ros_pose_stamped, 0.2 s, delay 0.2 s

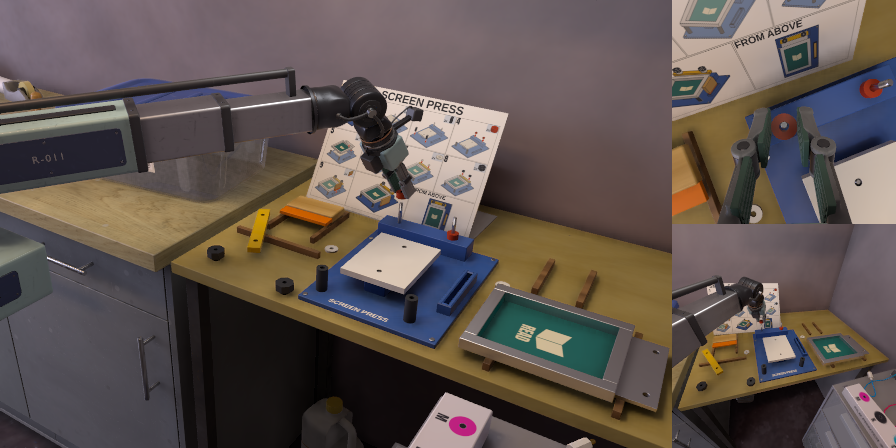R 716 -473 124, 50 -19 -85, -33 -94 1, 22. Base. Camera -399 -952 644, 78 44 -45, 51 -86 4
pose: {position: {x: 0.7156, y: -0.4732, z: 0.1240}, orientation: {x: 0.947, y: -0.161, z: 0.272, w: 0.052}}
gripper: {position: 0.0218}
base: {forward: 0.0000, left: 0.0000, turn_left: 0.000}

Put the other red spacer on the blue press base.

pose: {position: {x: 0.7161, y: -0.4731, z: 0.1075}, orientation: {x: 0.946, y: -0.162, z: 0.276, w: 0.051}}
gripper: {position: 0.0000}
base: {forward: 0.0000, left: -0.0001, turn_left: 0.000}
